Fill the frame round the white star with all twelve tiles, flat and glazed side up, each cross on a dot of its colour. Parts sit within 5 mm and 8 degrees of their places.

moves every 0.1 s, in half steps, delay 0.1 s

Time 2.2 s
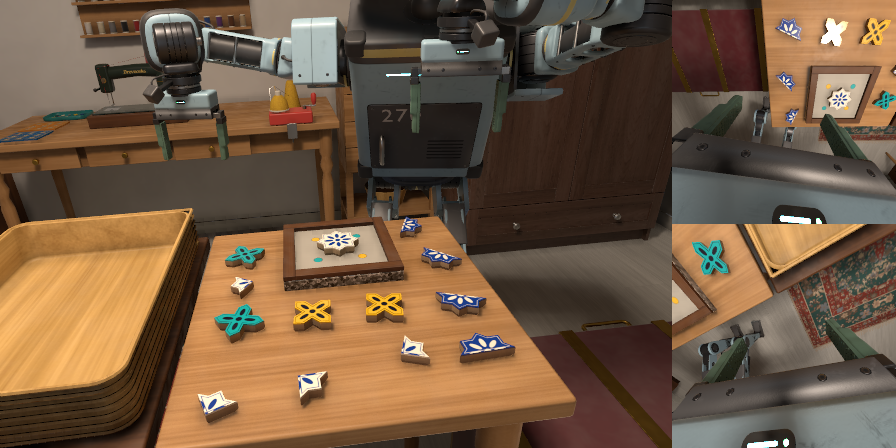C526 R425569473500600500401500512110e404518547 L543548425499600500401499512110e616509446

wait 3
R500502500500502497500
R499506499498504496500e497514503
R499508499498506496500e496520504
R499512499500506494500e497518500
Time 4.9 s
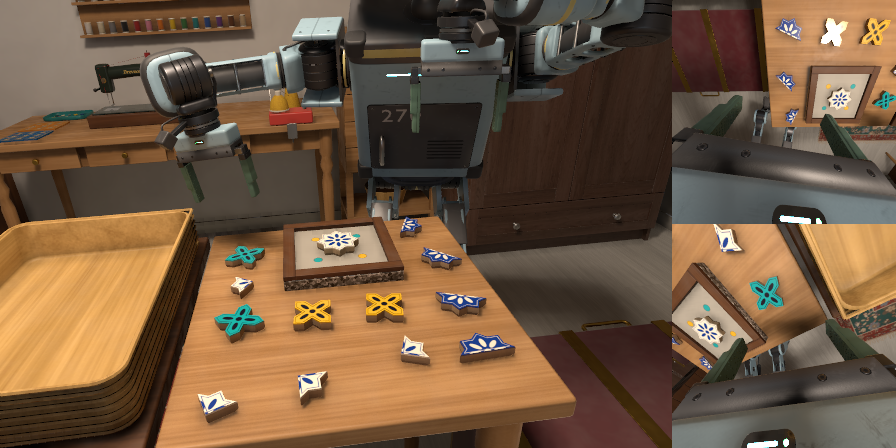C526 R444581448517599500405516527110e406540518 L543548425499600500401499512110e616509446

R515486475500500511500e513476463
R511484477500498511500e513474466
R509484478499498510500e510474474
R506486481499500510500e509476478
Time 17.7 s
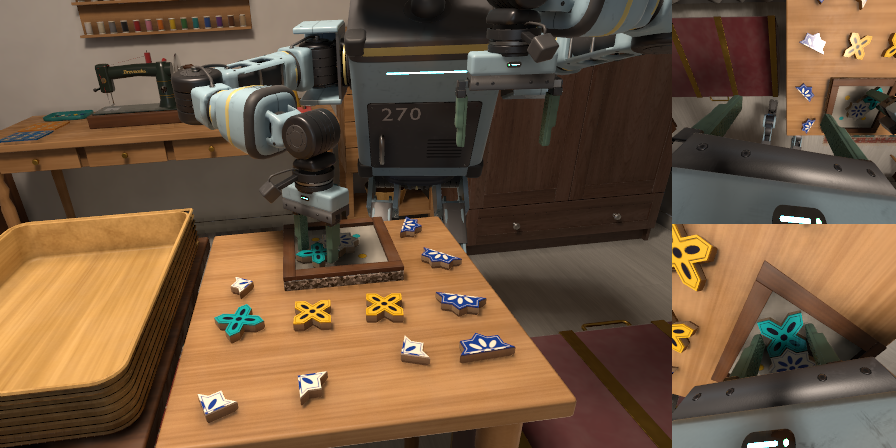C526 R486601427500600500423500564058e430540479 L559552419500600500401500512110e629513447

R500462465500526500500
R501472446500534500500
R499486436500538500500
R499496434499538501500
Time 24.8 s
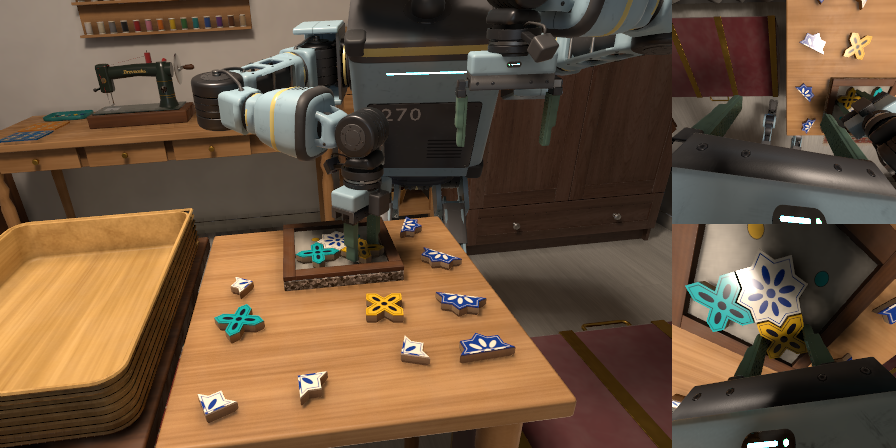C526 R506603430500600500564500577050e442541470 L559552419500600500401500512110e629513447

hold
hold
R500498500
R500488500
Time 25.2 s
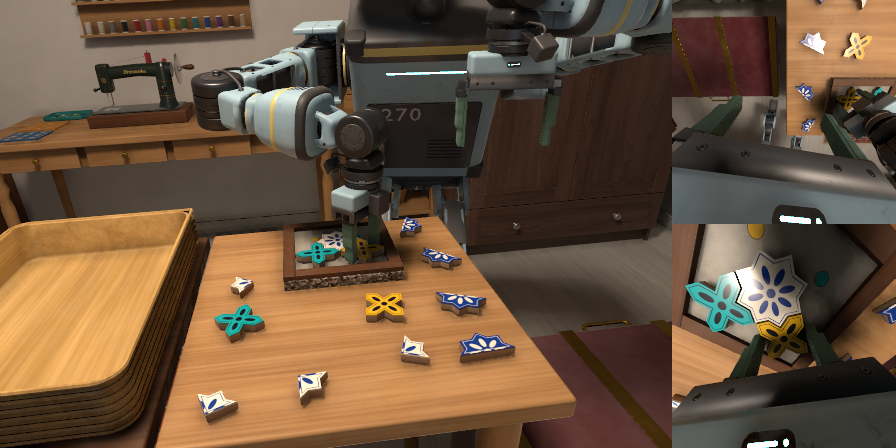C526 R506603430500600500564500577058e442541470 L559552419500600500401500512110e629513447

R500474497500498500505
R502464480500488500500
R507464457500478500500
R515476432500470500500
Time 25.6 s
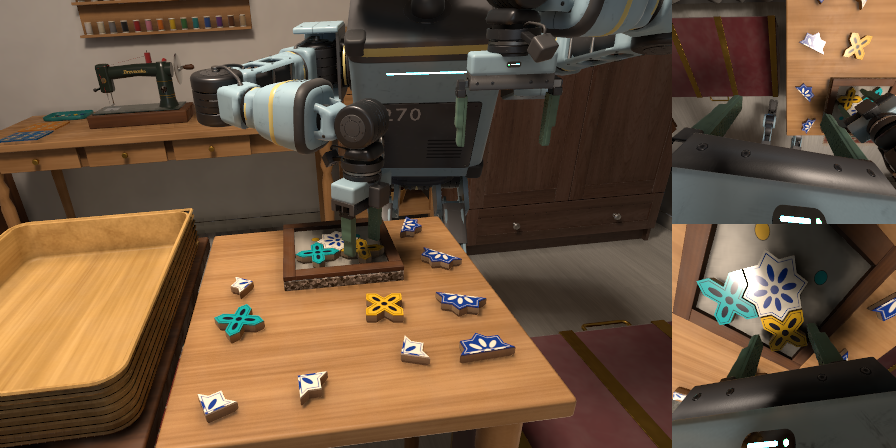C526 R506598428500600500561500579063e442538470 L559552419500600500401500512110e629513447

R518490413501464501500
R518506407501462501500
R518516410500462500500
R516522422499462499500
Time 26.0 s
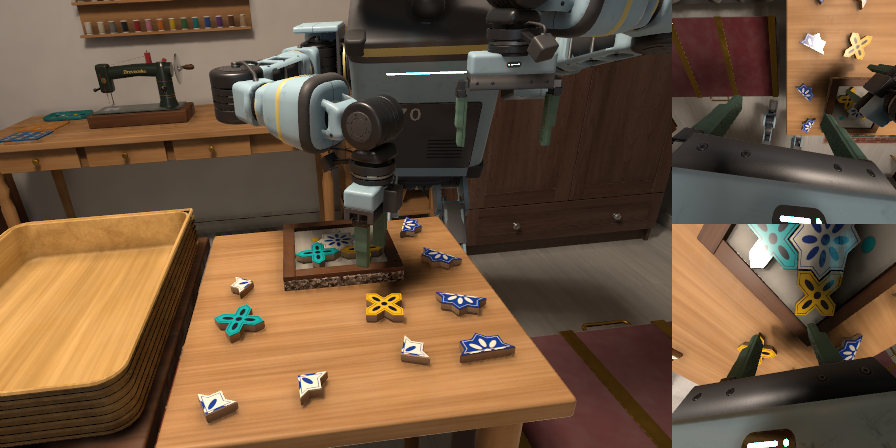C526 R510596411500600501540499592063e455537464 L559552419500600500401500512110e629513447

R512522434499464499500
R508522450500466500500
R506520464499468501500
R504516481499480501500
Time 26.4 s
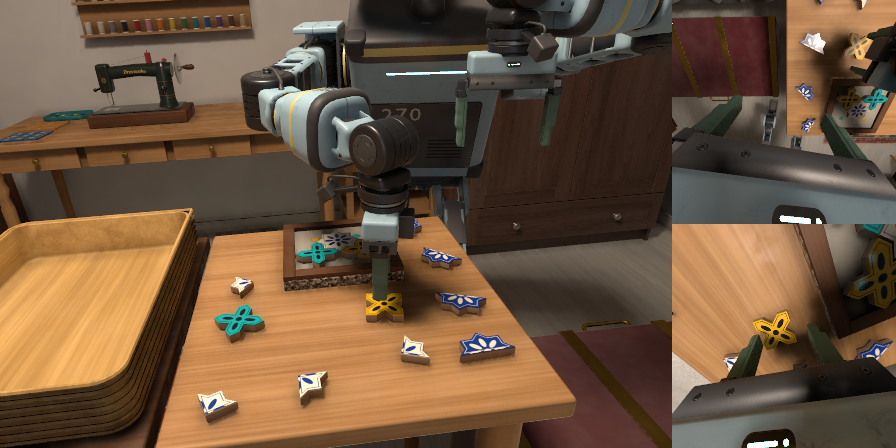C526 R512600397500600501514499599063e469540460 L559552419500600500401500512110e629513447

R501512493
R500510497
R500506500
hold
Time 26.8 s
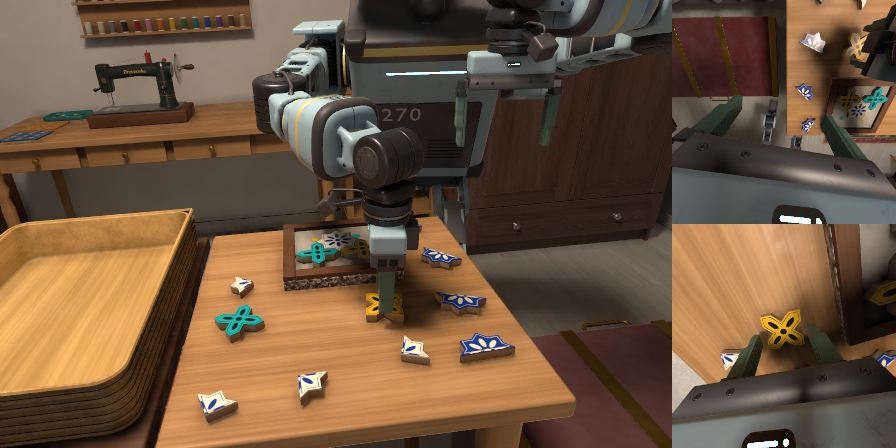C526 R513603394500600500505500600063e472541459 L559552419500600500401500512110e629513447

hold
hold
R500512500499502499500
R500522500499504499500
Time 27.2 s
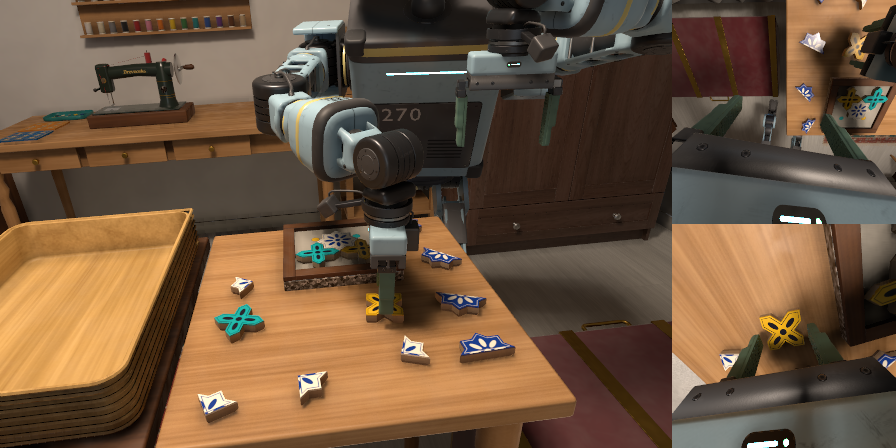C526 R513604394500600500505500600063e472541459 L559552419500600500401500512110e629513447

R500524500500504500500
R501518499
R500512500
R500506500
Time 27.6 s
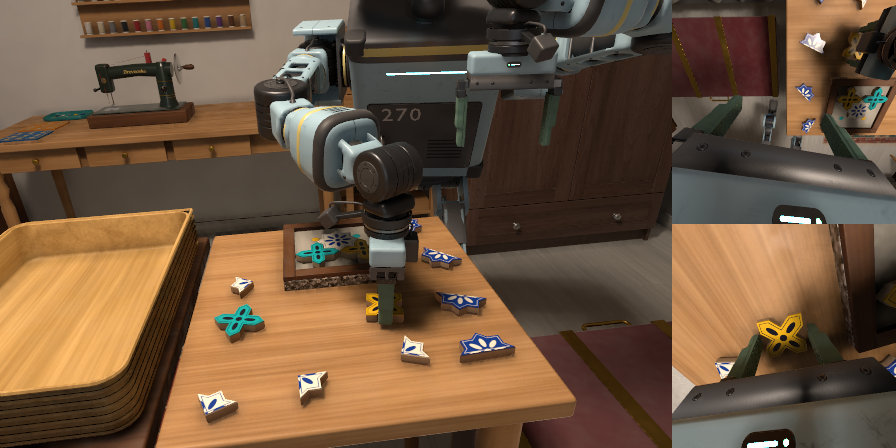C526 R513608394500600500507500600063e473544459 L559552419500600500401500512110e629513447

hold
hold
R500500500500500500475
hold
hold
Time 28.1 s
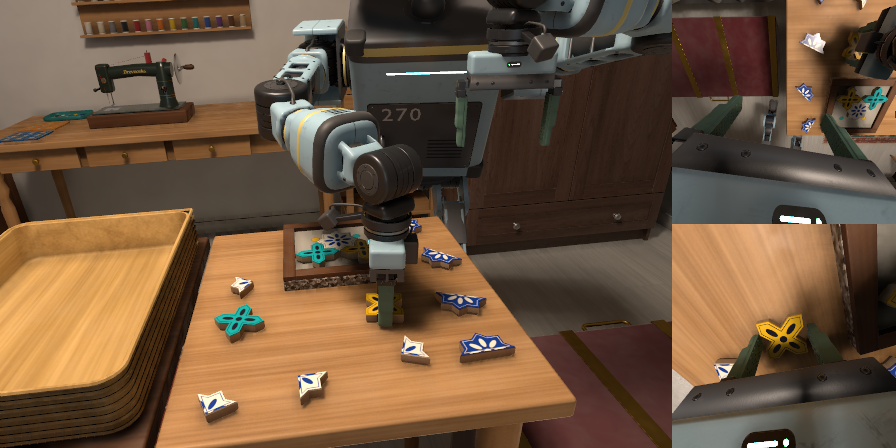C526 R513609394500600500507500600059e473544459 L559552419500600500401500512110e629513447

hold
R500498500
R500486500
R499468501
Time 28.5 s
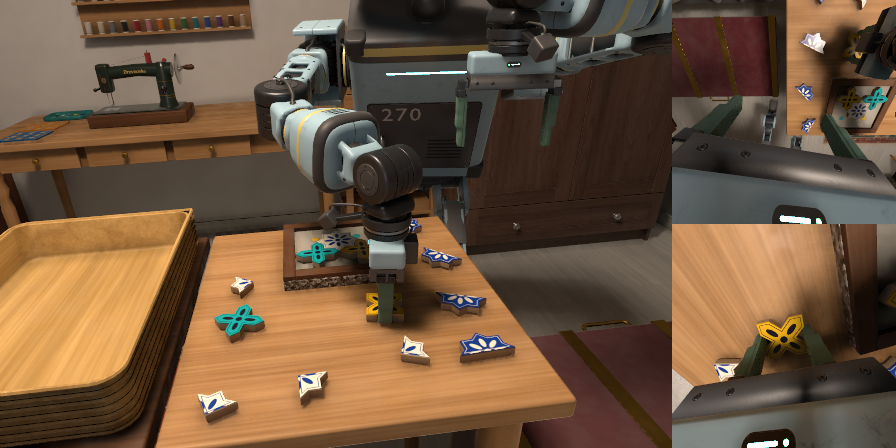C526 R513609394500600500507500600050e473544459 L559552419500600500401500512110e629513447

R493448513500502500500
R485436527500506500500
R469444553500512500500
R459460576500518500500
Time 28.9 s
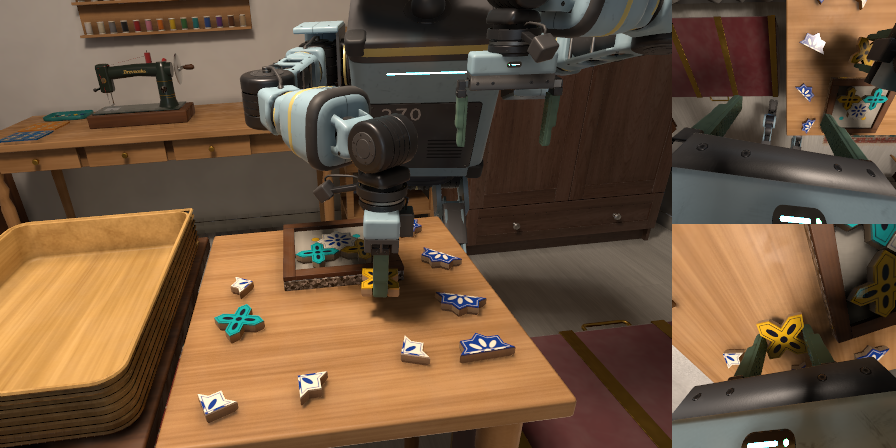C526 R511597398500600499510501599050e467539460 L559552419500600500401500512110e629513447

R451480591501524499500
R448492597501528499500e401490547
R445500600503532500500
R447502601503536500500
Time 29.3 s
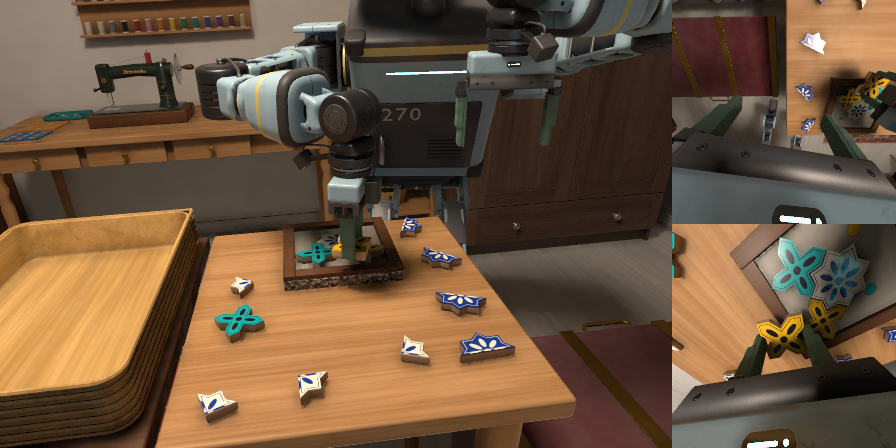C526 R500593418500600499528501596050e445536468 L559552419500600500401500512110e629513447

R448504597501536499500
R451504591500534500500
R458504581501530501500
R464506568503526500500
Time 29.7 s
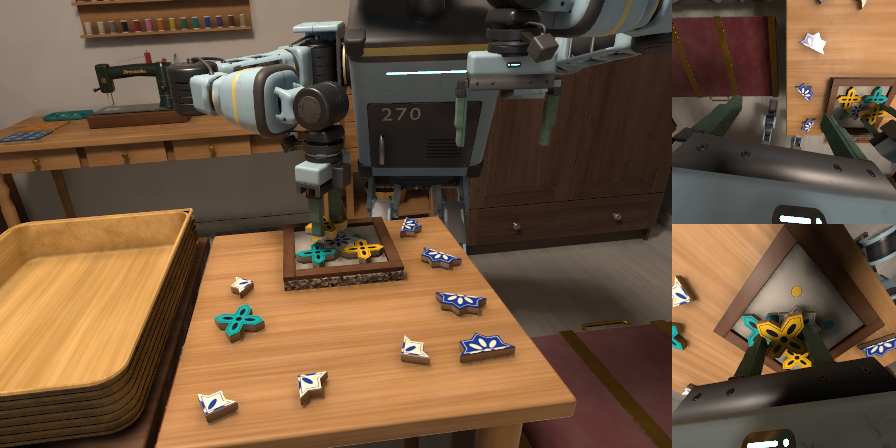C526 R489593438500600499551501586050e428536481 L559552419500600500401500512110e629513447

R475508548501520499500
R483512530500514500500
R492514514
R497514506
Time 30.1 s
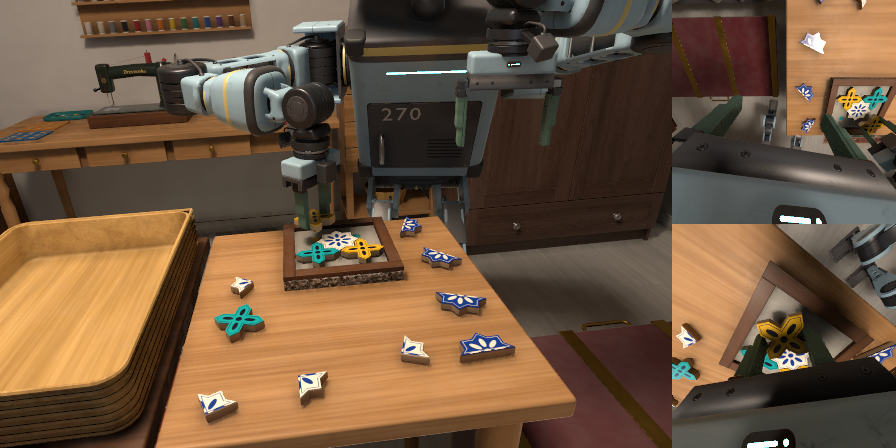C526 R484595447500600500562500578050e421537489 L559552419500600500401500512110e629513447

R500510500
R500506500e503496497
R500504500
hold
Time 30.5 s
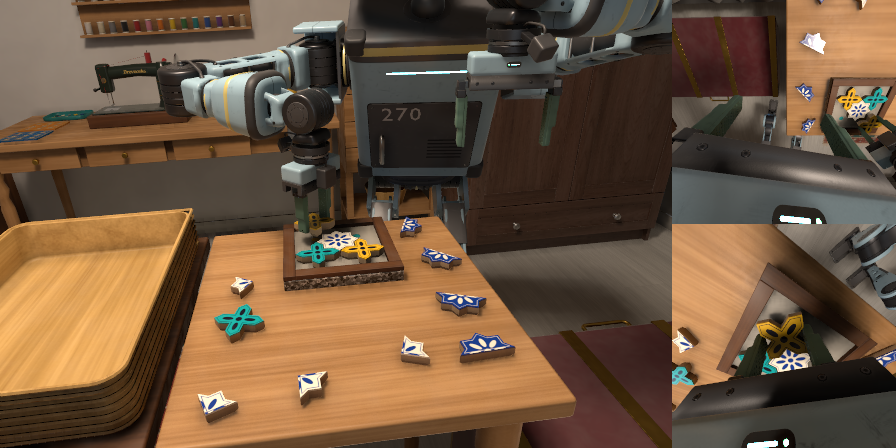C526 R484597447500600500562500578050e420538490 L559552419500600500401500512110e629513447

hold
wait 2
R500502500500502500500
R501506499500504500500
R500508497
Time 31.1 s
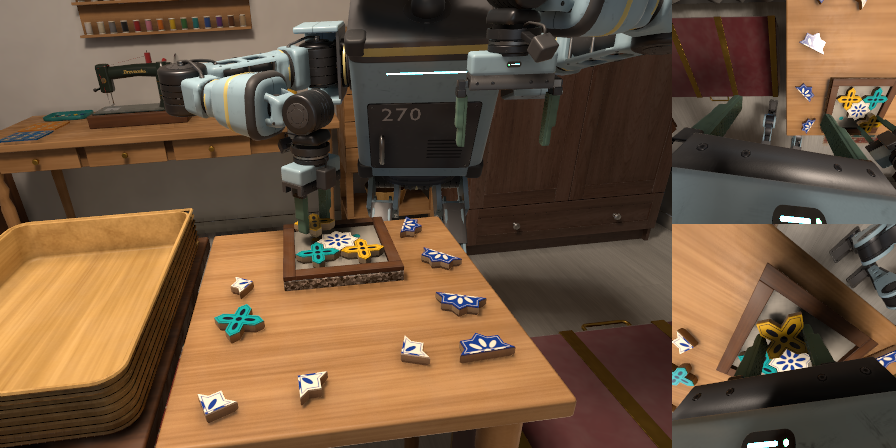C526 R484598447500600500563500578050e420538490 L559552419500600500401500512110e629513447

R500508500
R500510500
R500510500
R500510500
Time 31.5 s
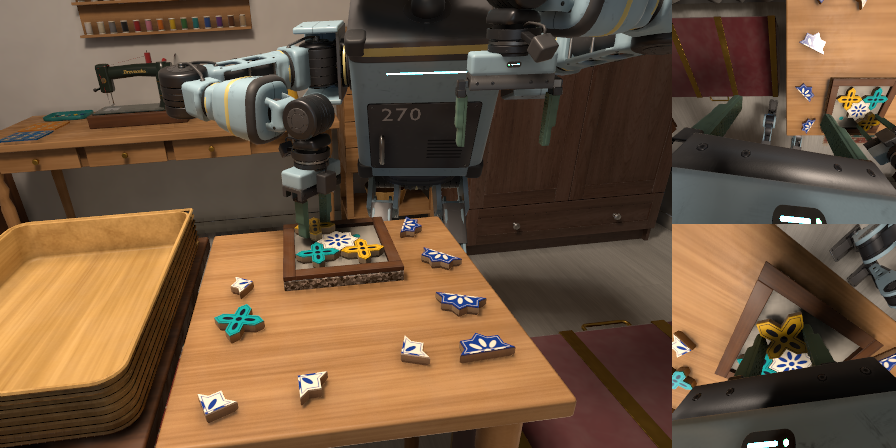C526 R484600447500600500564500577050e421539489 L559552419500600500401500512110e629513447

R500510500
R500510500
R500510500
R500510500
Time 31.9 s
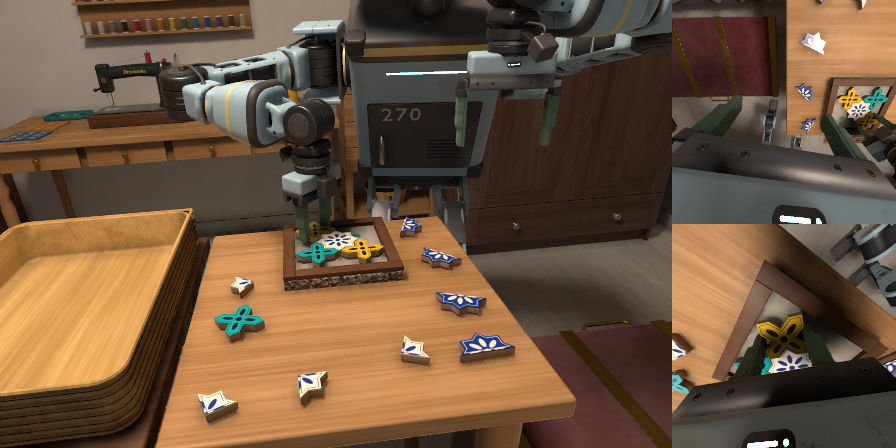C526 R484602447500600500564500577050e421540489 L559552419500600500401500512110e629513447

hold
hold
hold
R500500500500500500510
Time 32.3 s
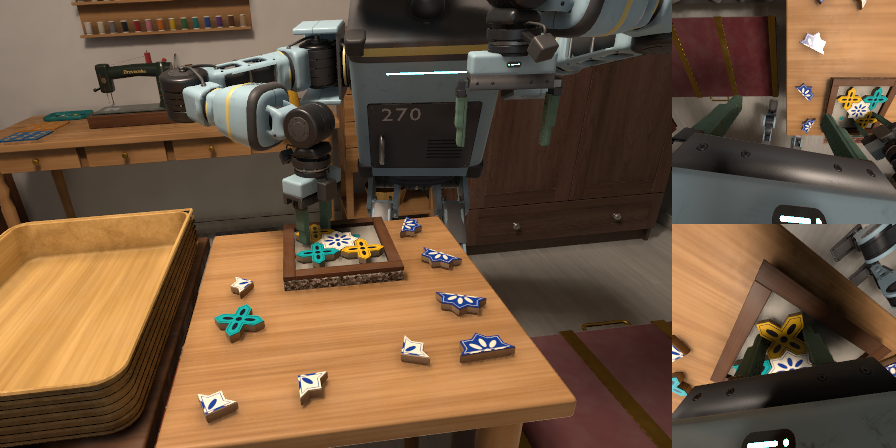C526 R484603447500600500564500577050e421540489 L559552419500600500401500512110e629513447

R500500500500500500508
hold
hold
R500494500
R500480500
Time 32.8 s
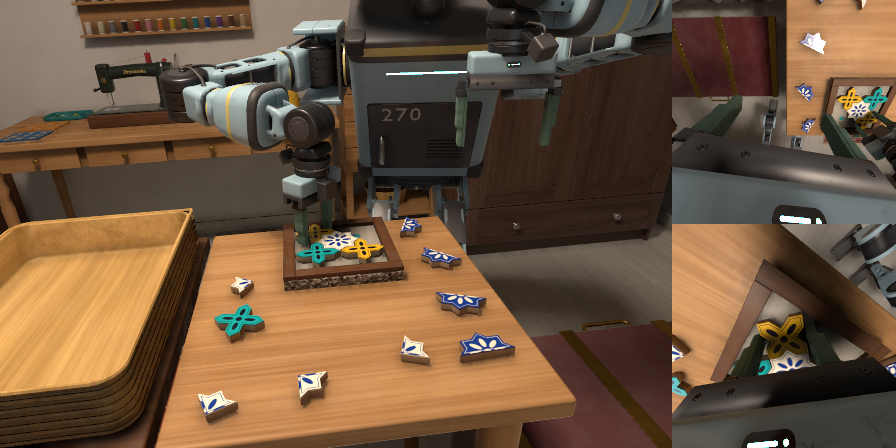C526 R484603447500600500564500577058e421540489 L559552419500600500401500512110e629513447

R497468494500496500505
R489462479500484500500
R482464461500474500500
R478476447500468500500
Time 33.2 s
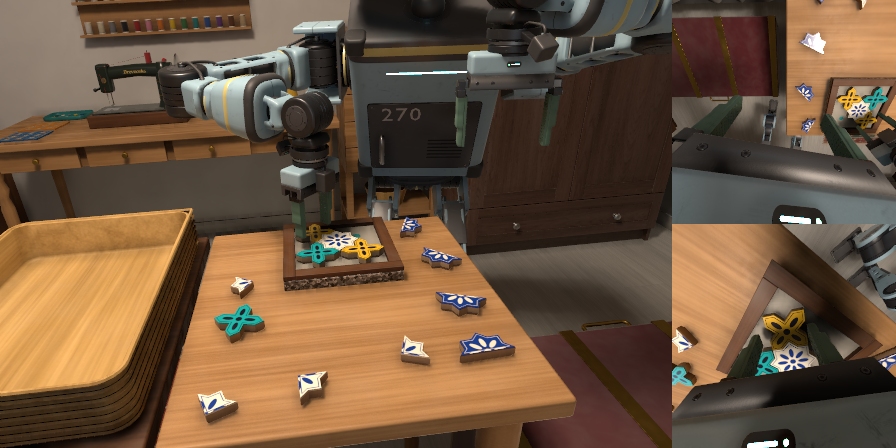C526 R483598445500600500560500580063e421538489 L559552419500600500401500512110e629513447

R475490441503466500500
R475498439500464500500e512492484
R474500437500464500500
R472500439500462500500
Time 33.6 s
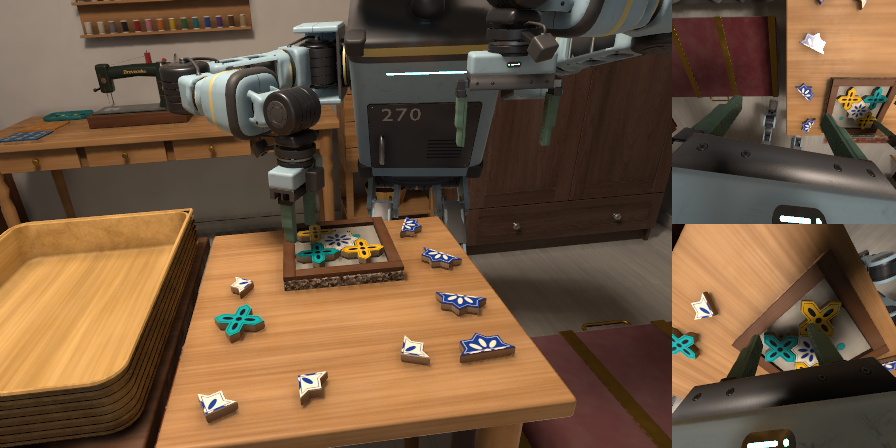C526 R478594433500600500538500593063e423536486 L559552419500600500401500512110e629513447

R474498440500462500500
R472500439500462500500
R474502437500462500500
R475506439500462500500
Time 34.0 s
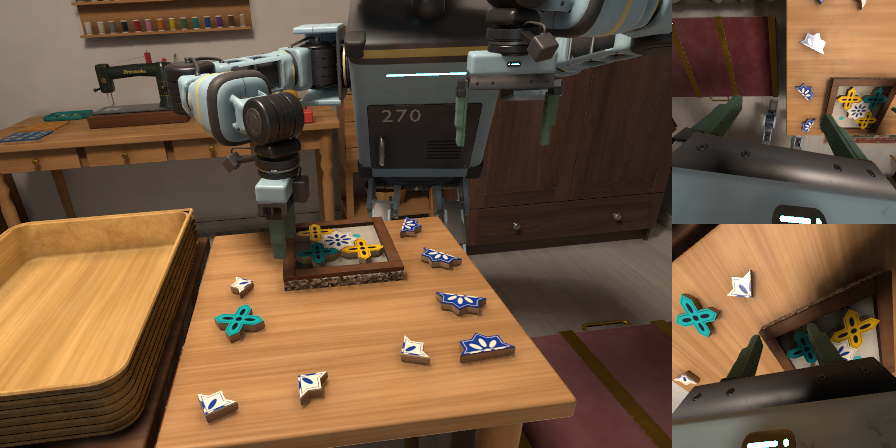C526 R472594420500600500511500599063e427536482 L559552419500600500401500512110e629514447

R474508440499462501500
R474510440499460501500
R474512440500462500500
R474514440500462500500
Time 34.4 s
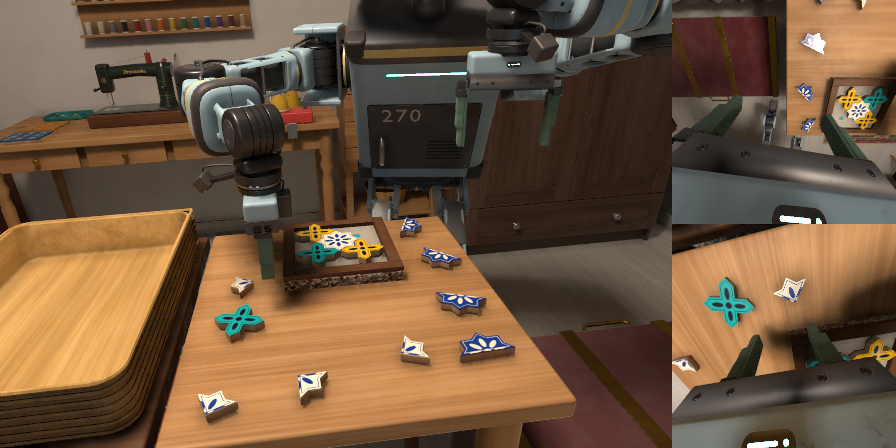C526 R466596407500600500482500598063e434537476 L559552419500600500401500512110e629514447

R475514441500464500500
R475516441500464500500
R480516446500464500500
R483514454499466501500
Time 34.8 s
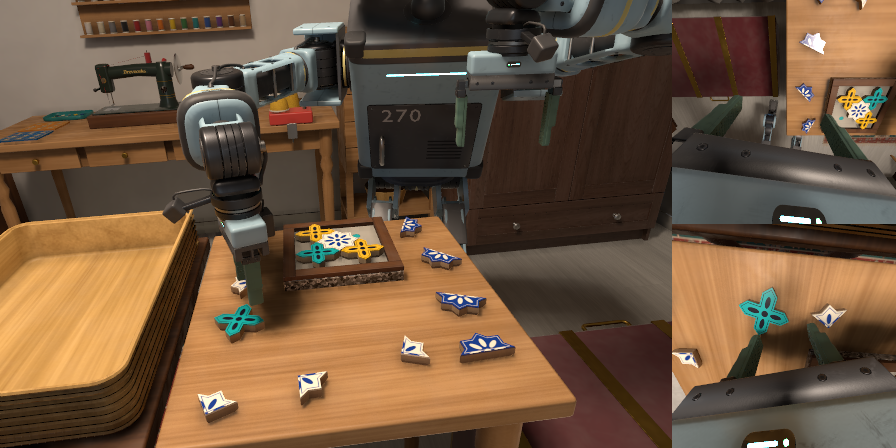C526 R461599394500600501456500590063e444539469 L559552419500600500401500512110e629514447

R488512469499472501500
R494512486
R500510497
R500506500
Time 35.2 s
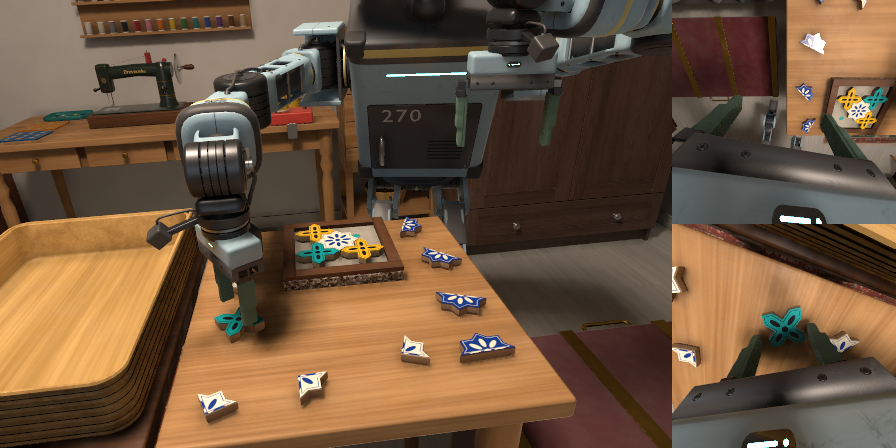C526 R458602388500600500440500580063e454541464 L559552419500600500401500512110e629514447

R500504500
hold
hold
hold
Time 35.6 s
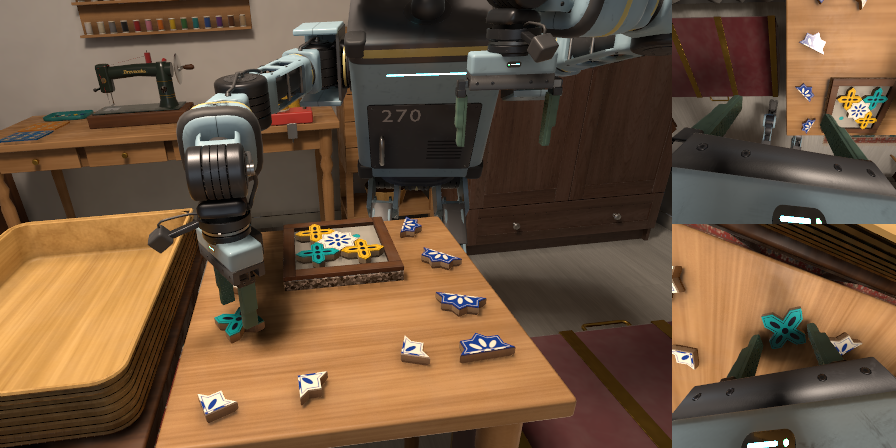C526 R458603388500600500440500580063e454541464 L559552419500600500401500512110e629514447

R497512500500502500500
R496522502500504500500
R497526503
R499522501
R500514500
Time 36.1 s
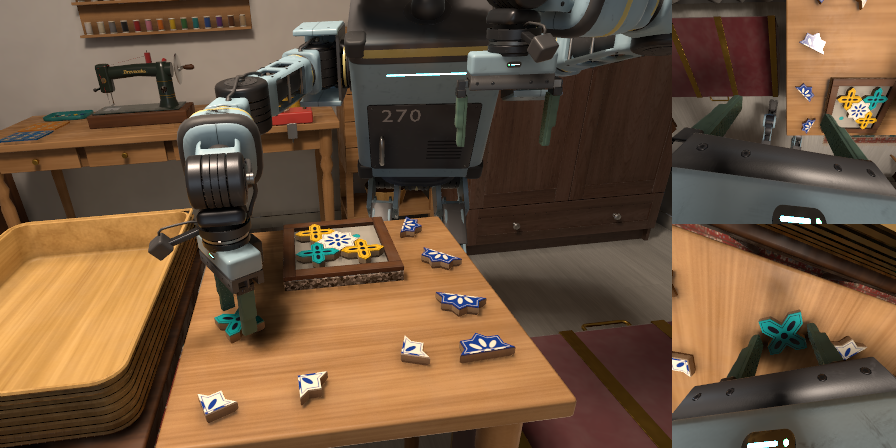C526 R458607388500600500442500581063e454543464 L559552419500600500401500512110e629514447

hold
hold
R500500500499500499475
hold
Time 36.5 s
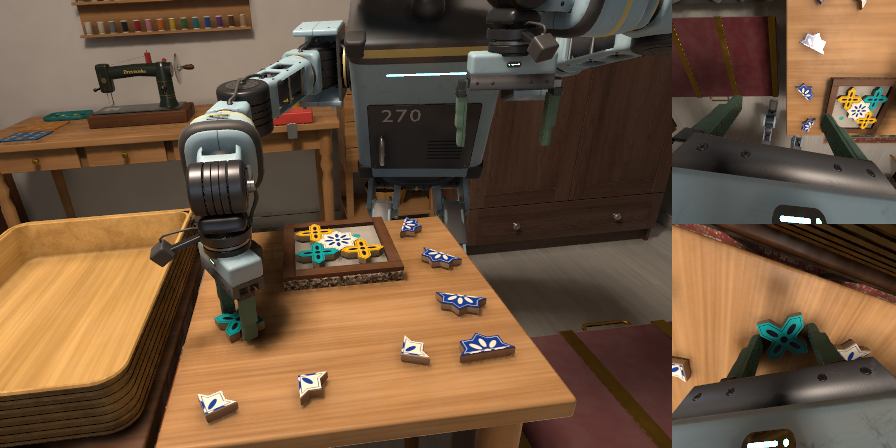C526 R457609388500600500442500581063e455544464 L559552419500600500401500512110e629514447

hold
hold
R500498500
R500488500
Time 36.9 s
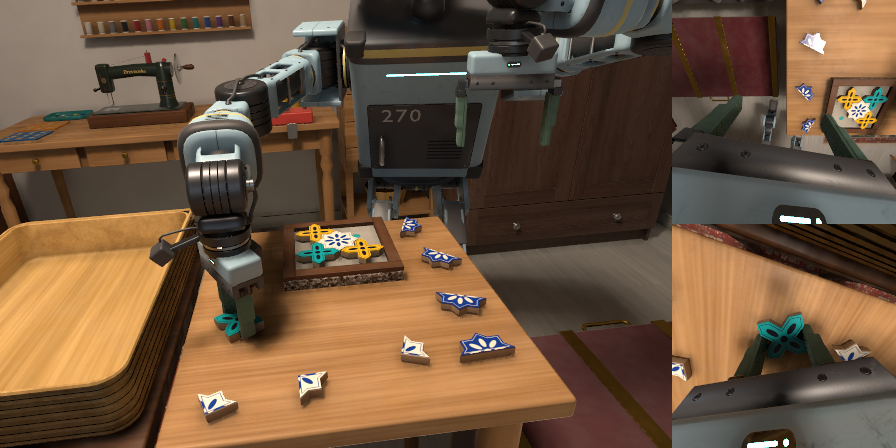C526 R457609388500600500442500581050e454544464 L559552419500600500401500512110e629514447

R501470501
R504450507
R512440517
R525446535501498501500
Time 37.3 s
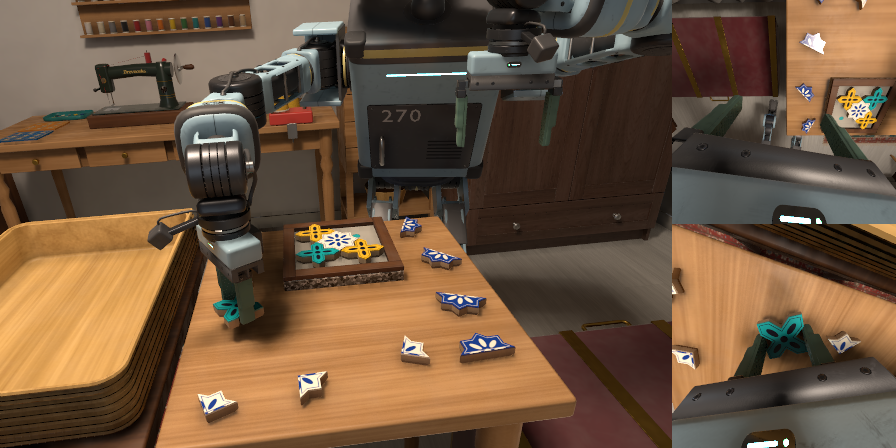C526 R458601389500600499442501581050e452541465 L559552419500600500401500512110e629514447

R539456552501496501500
R549472568501494499500e442478536
R557486580501492499500
R561496584501490499500
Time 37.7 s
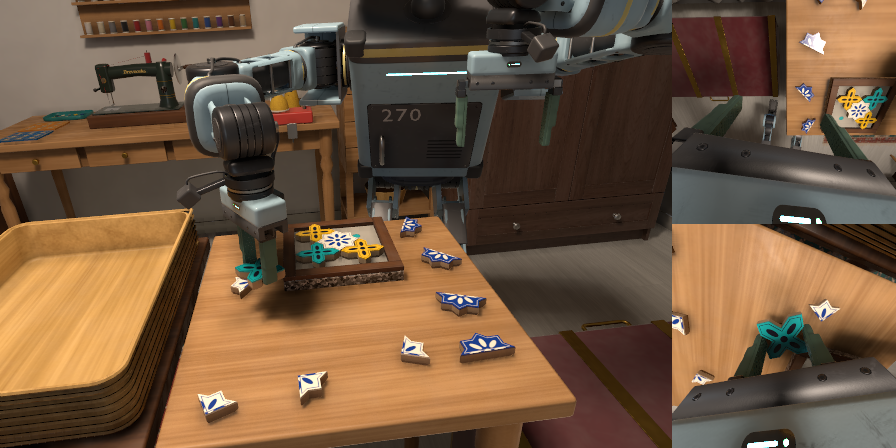C526 R467593401500600499439500579050e440536471 L559552419500600500401500512110e629513447

R562502586501488499500
R562502586501488499500
R564502587501488499500
R564502584501488499500
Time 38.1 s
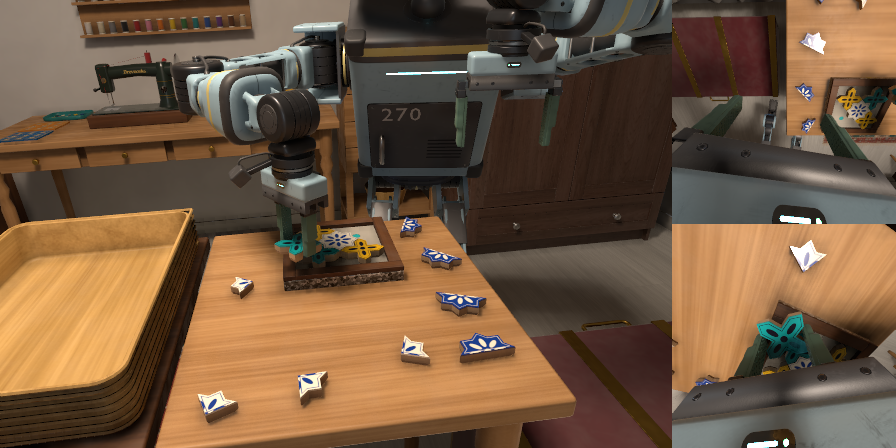C526 R481593419500600499432500574050e432535477 L559552419500600500401500512110e629513447

R564502584500488500500
R562502583501488501500e500496500
R558502579503488500500e503494497
R552502568501490499500
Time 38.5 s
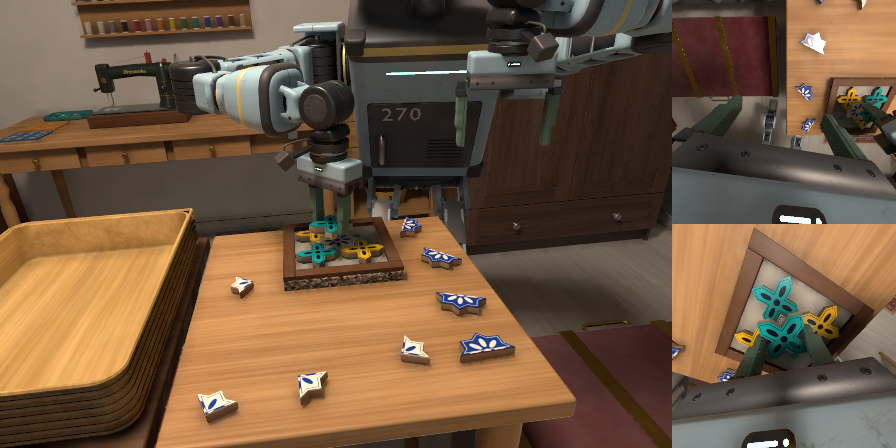C526 R494593437499600499426500567050e430535479 L559552419500600500401500512110e629513447

R544504558501492499500
R534508543501494499500
R522510529500496500500
R510512515500498500500
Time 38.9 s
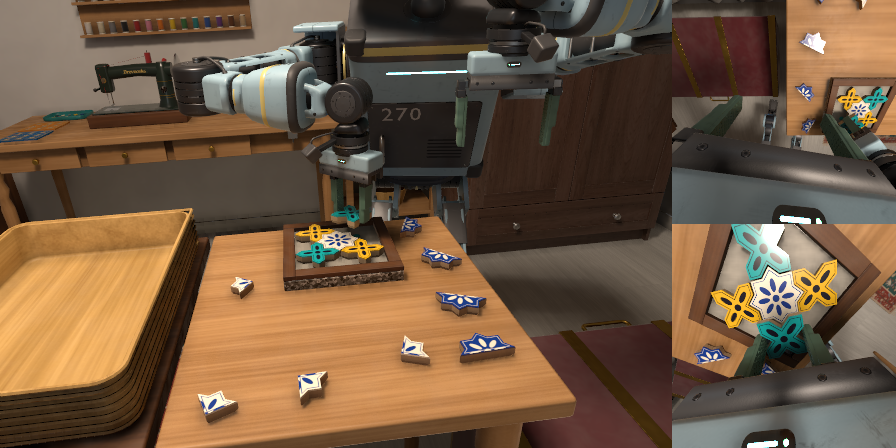C526 R503594448500600500422500563050e432536478 L559552419500600500401500512110e629513447

R504514507
R501512501
R500508500
hold
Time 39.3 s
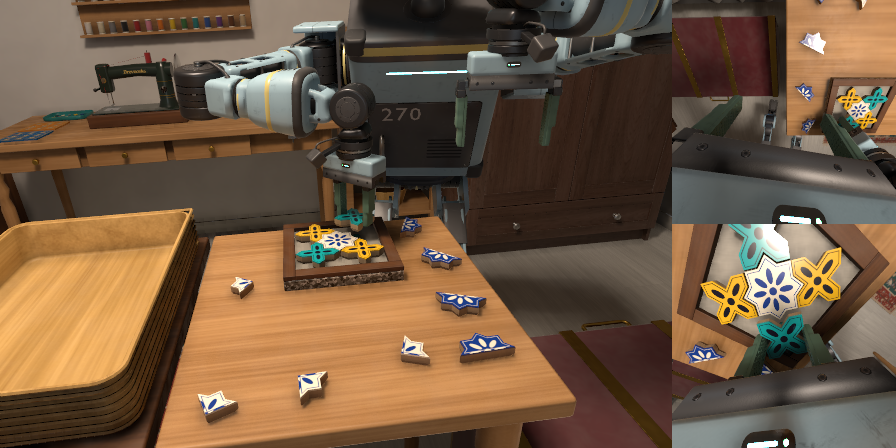C526 R504597449500600500422500563050e432537477 L559552419500600500401500512110e629513447

R499502499
hold
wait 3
R503502500
R503504500500502500500
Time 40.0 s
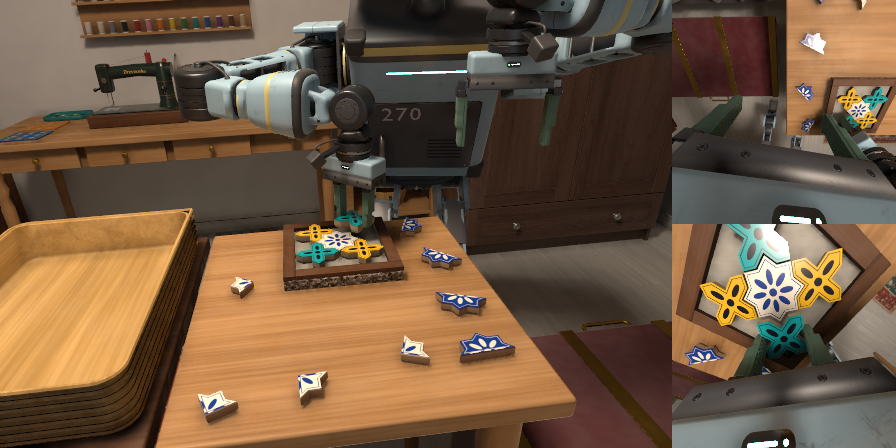C526 R503597449500600500422500563050e432538477 L559552419500600500401500512110e629513447

R503506500
R503506500500502500500
R503508500
R503510500
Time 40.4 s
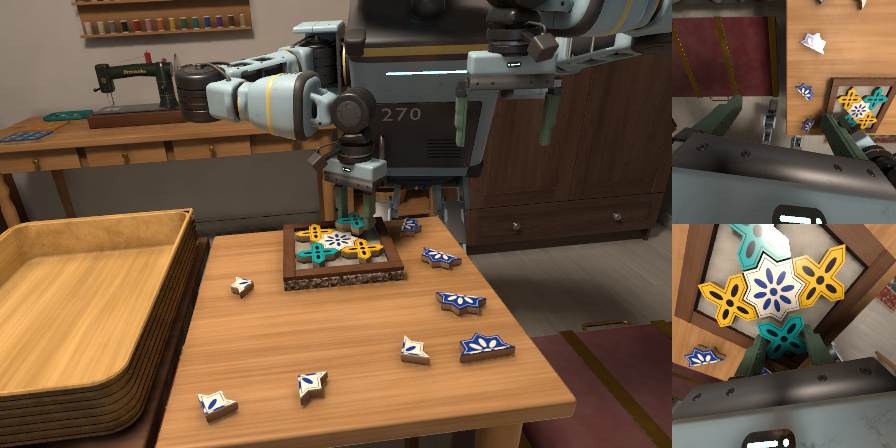C526 R504598449500600500423500564050e433538477 L559552419500600500401500512110e629513447

R500512500
R500510500
R500510500
R500510500
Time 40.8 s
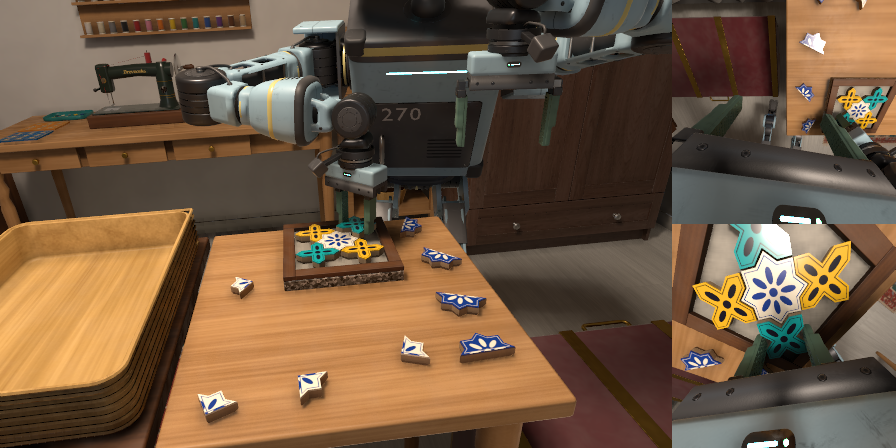C526 R504601449500600500423500564050e433540477 L559552419500600500401500512110e629513447

R500510500
R500510500
hold
hold
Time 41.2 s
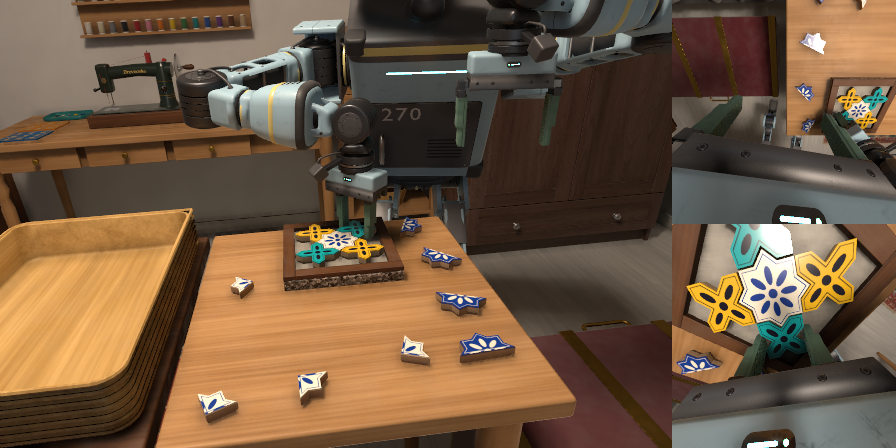C526 R504603449500600500423500564050e433541477 L559552419500600500401500512110e629513447

hold
R500500500500500500510
R500500500500500500508
hold
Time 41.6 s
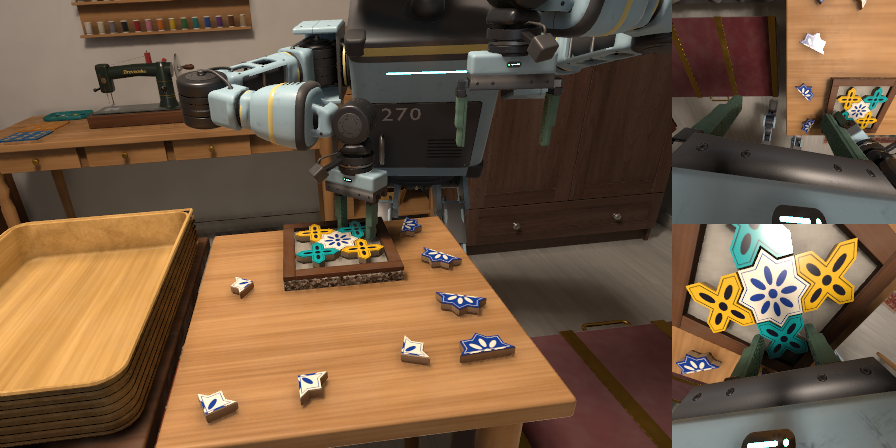C526 R504603449500600500423500564060e433541477 L559552419500600500401500512110e629513447

hold
R500496500
R500486500
R503476503500500500493
R516468509500496500500
